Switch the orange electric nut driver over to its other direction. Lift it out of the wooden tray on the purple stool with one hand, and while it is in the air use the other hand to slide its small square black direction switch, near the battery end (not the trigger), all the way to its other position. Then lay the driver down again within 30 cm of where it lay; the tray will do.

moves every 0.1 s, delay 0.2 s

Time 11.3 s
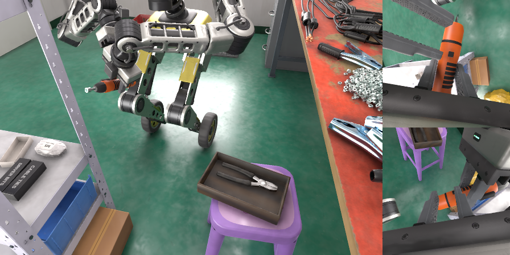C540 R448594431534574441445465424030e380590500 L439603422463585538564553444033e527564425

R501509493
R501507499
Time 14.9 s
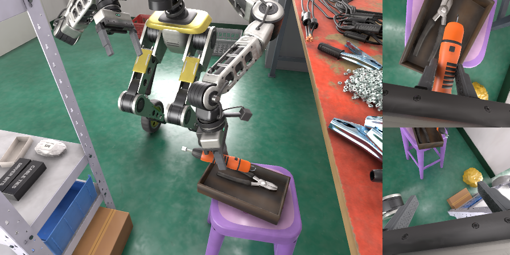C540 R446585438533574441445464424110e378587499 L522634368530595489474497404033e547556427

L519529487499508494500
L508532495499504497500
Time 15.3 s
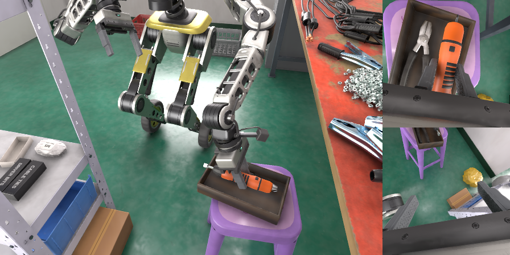C540 R446585438533574441445464424110e378588499 L535644360539590482458500409033e542561427

L498519500
L498513500
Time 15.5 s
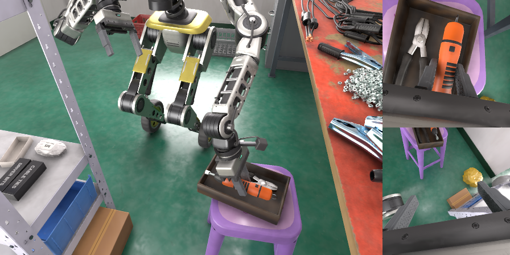C540 R446585438533574441445464424110e378588499 L535651359539590481457500410033e537565427

L499506500
hold
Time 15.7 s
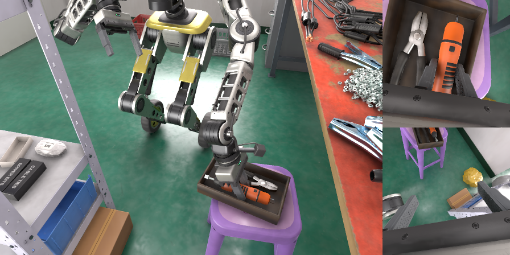C540 R446585438533574441445464424110e378588499 L535656359539590481457500410033e533568428

L500499500
hold
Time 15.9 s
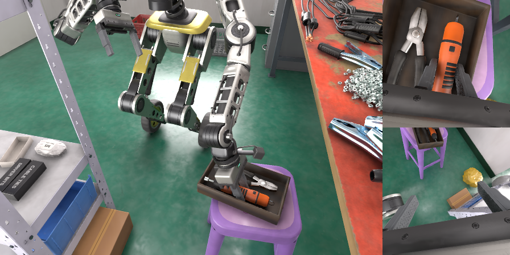C540 R446585438533574441445464424110e378588499 L535657359539590481457500410033e531569428

L500500500500500500510
L500500500500500500506
hold
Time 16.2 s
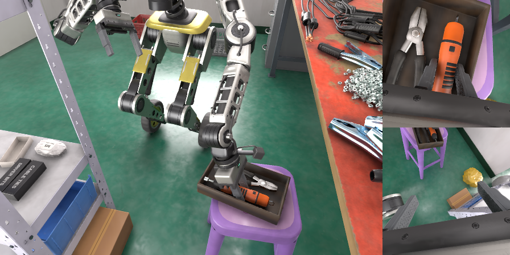C540 R446585438533574441445464424110e378588499 L535657359539590481457499410033e531569428

hold
L500499500
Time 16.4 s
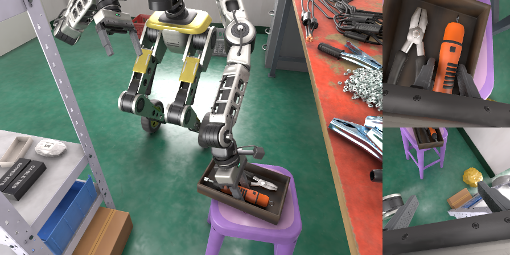C540 R446585438533574441445464424110e378588499 L535657359539590481457499410039e531569428

L500492501
L499483501
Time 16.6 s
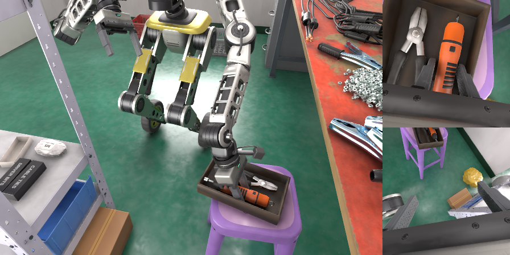C540 R446585438533574441445464424110e378588499 L535657359539590481457499410039e531569428

L497475502
L494470503
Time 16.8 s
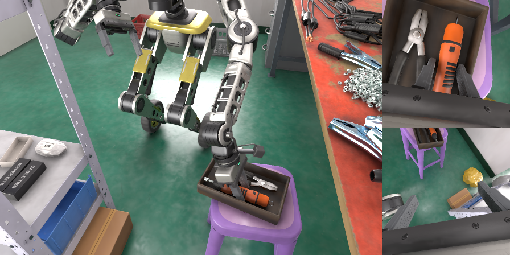C540 R446585438533574441445464424110e378588499 L535655359539590481457499410039e533568428

L490465505e520479497
L486464507500500500540
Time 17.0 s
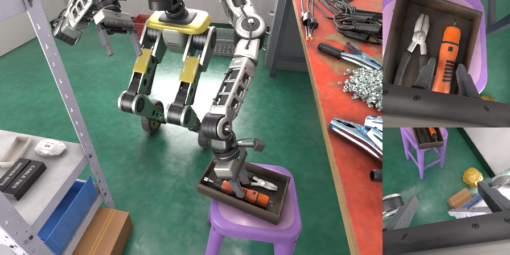C540 R446585438533574441445464424110e378588499 L534649360539590481457499410039e537565428

L487471506500500500540
L491480504500499500540
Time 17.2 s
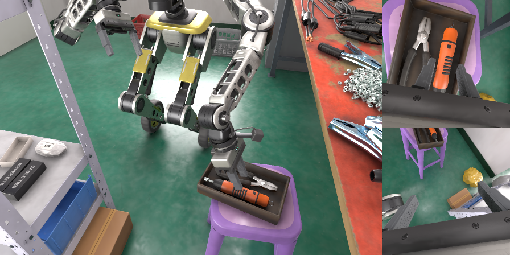C540 R446585438533574441445464424110e378588499 L531641361539590480457499410042e542561427

L496490502501499500531
hold
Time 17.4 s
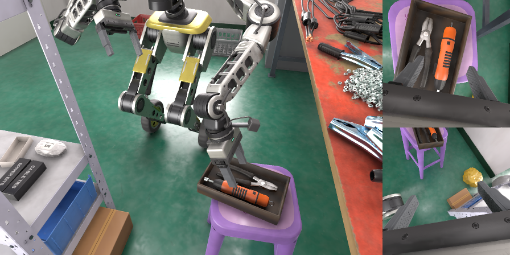C540 R446585438533574441445464424110e378588499 L529636362539590480457499410094e545557427

hold
hold
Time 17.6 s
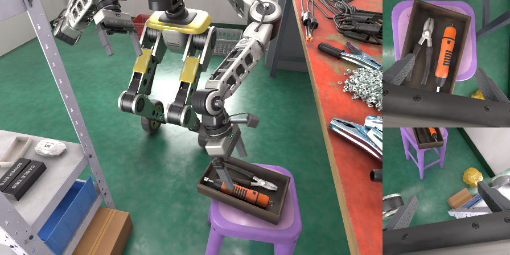C540 R446585438533574441445464424110e378588499 L528634363539590481458500409110e546556427

hold
hold
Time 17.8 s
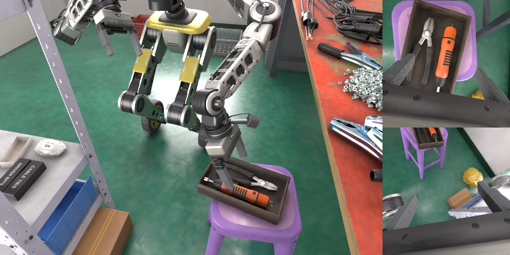C540 R446585438533574441445464424110e378588499 L528634363539590481458500409110e546556427

hold
hold
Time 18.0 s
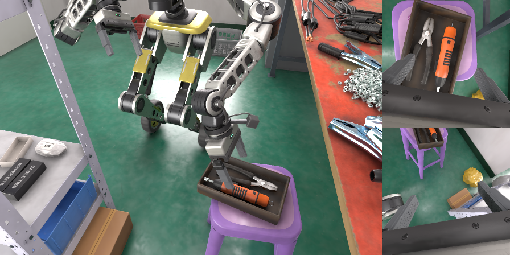C540 R446585438533574441445464424110e378588499 L528634363539590481458500409110e545556427

hold
hold
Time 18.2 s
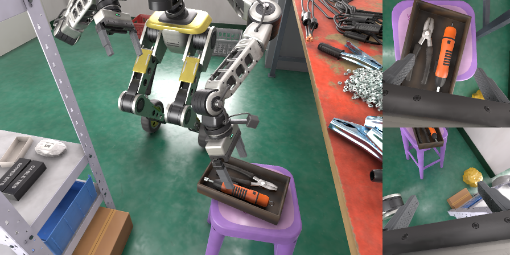C540 R446585438533574441445464424110e378588499 L528634363539590481458500409110e545556427

hold
hold
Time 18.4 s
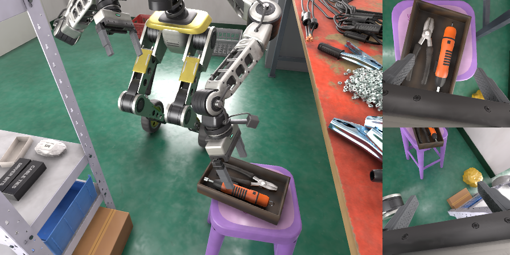C540 R446585438533574441445464424110e378588499 L528634363539590481458500409110e545556427

done
